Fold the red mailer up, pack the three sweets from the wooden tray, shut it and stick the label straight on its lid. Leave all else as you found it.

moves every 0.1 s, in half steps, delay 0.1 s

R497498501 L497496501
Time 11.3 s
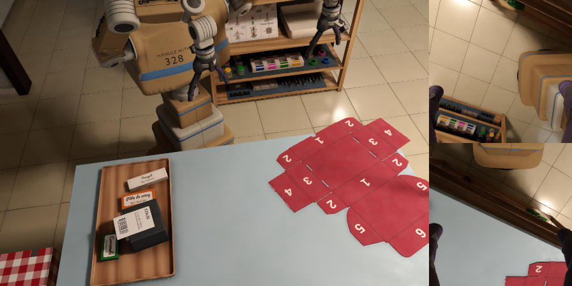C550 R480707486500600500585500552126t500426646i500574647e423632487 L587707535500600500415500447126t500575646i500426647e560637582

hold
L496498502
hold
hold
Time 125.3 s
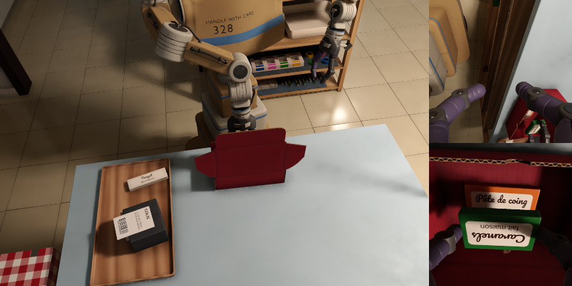C550 R507740442502597476600500508080t500450646i500546646e459647471 L579719508475592470535480409034t500525646i500475647e635645566

R499548502
R500548500
R499536502
R497524501500502500500t500508500i500489500
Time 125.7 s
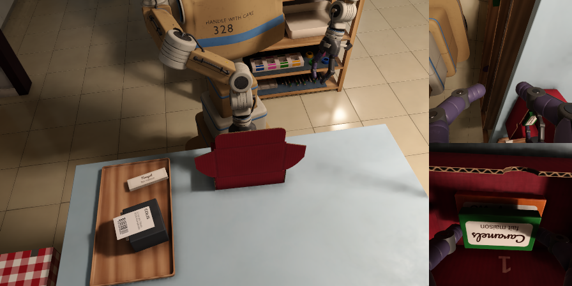C550 R507750442502597476600501508080t500450646i500546646e461654471 L579719508475592470535480409034t500525646i500475647e635645566

R496510502t500503500i500496500
R498502503t500499500i500501500
Rt500497500i500503500
Rt500495500i500505500
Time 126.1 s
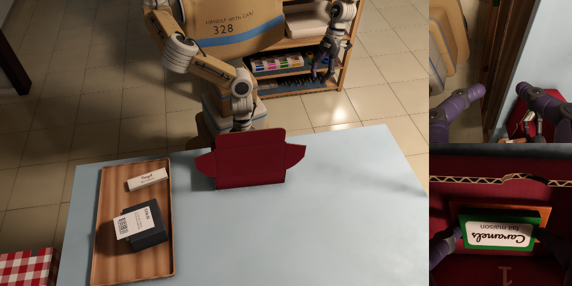C550 R507754442501597476600501507082t500449646i500548646e462657471 L579719508475592470535480409034t500525646i500475647e635645566

Rt500495500i500507500
Rt500498500i500505500
Rt500501500i500502500
hold
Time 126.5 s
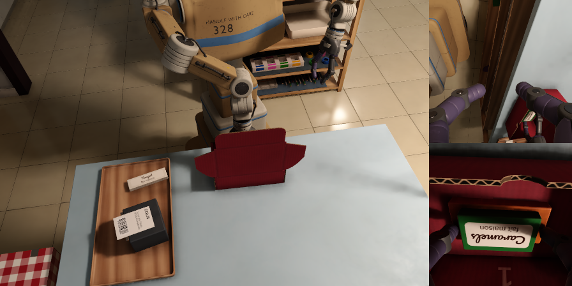C550 R507754442501597476600501508092t500445646i500554646e462657471 L579719508475592470535480409034t500525646i500475647e635645566

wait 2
R497450501500498500500e496466502
R494406501500496500500t500507500i500494500e489434505
R487402501502492501500t500513500i500488500
R474422499502486504500i500488500
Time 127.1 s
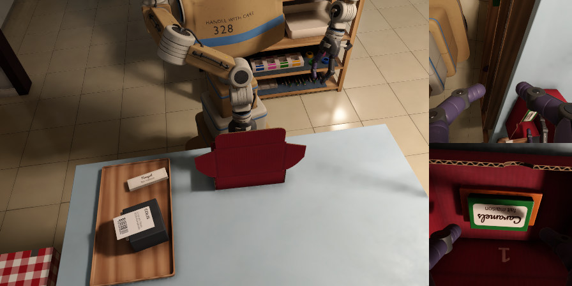C550 R507742442502597476600501510085t500449646i500551646e460650471 L579719508475592470535480409034t500525646i500475647e635645566

R459452496504476505500i500495500
R446478494504468505500t500503500i500495500
R437492493504462508500t500499500i500499500
R432496493504460508500t500499500i500490500
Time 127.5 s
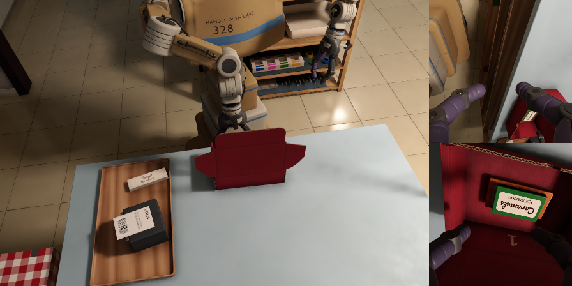C550 R498733441503598478596504529067t500458646i500542646e451641471 L579719508475592470535480409034t500525646i500475647e634645566

R434498494504462508500t500502500i500497500
R437498493504462508500t500505500i500496500
R437498493504462508500t500503500i500502500
R436498495504462508500
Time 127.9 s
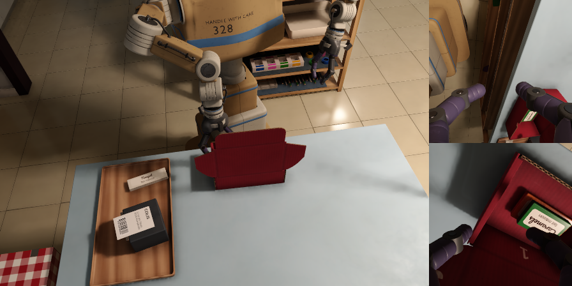C550 R484733439503598483583508556059t500461646i500537647e439639470 L579719508475592470535480409034t500525646i500475647e635645566

R436496495504462508500e454504500
R434498494504462508500e451510501
R434498494504462508500e453514502
R434498494504460508500e454516503
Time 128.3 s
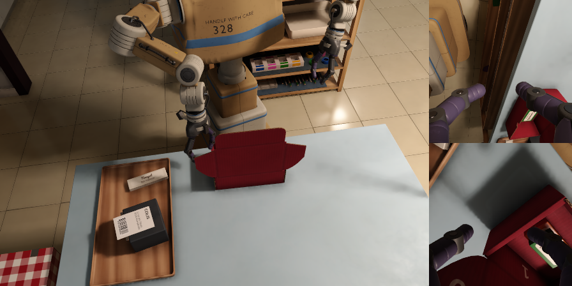C550 R471734437502599486564509577061t500461646i500538646e428639470 L579719508475592470535480409034t500525646i500475647e635645566

R437498493504460505500e453516504
R437498493505462503500
R434498494505462503500
R436498495502460504500e462510510
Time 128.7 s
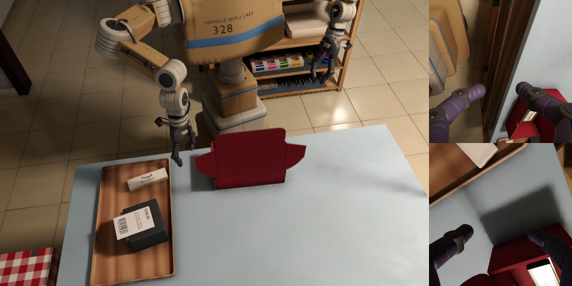C550 R457734436502600490539508592061t500461646i500539646e417642472 L579719508475592470535480409034t500525646i500475647e635645566

R437498493502460504500e464514510
R437496493505460503500
R436496495505462503500
R436496495505460503500
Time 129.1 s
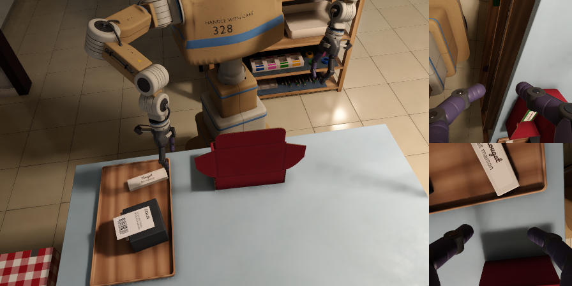C550 R444734434502600494510505599061t500461646i500539646e408644474 L579719508475592470535480409034t500525646i500475647e635645566

R437498496505460503500e478512507
R437498493502460504500e485510504
R437500493502460504500
R445506496503464502500
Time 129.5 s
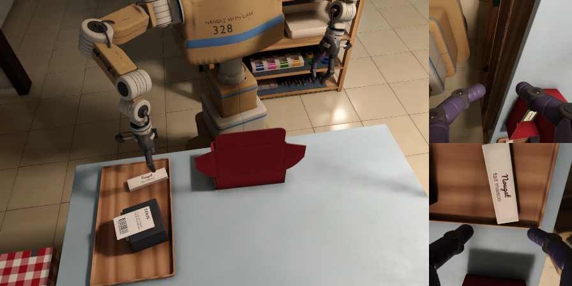C550 R430734432502600498481502598061t500461646i500539646e402645477 L579719508475592470535480409034t500525646i500475647e635645566

R461538497503472502500e500528493
R478564500502484501500e501548488
R492550502e501538491
hold
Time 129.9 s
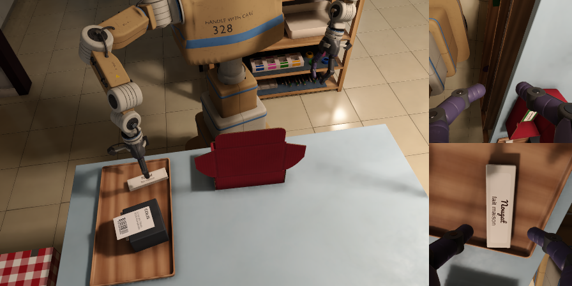C550 R422743432501600501465500594061t500461646i500539646e401650476 L579719507475592470535480409034t500525646i500475647e635645566

R501498503499500502500
hold
hold
hold
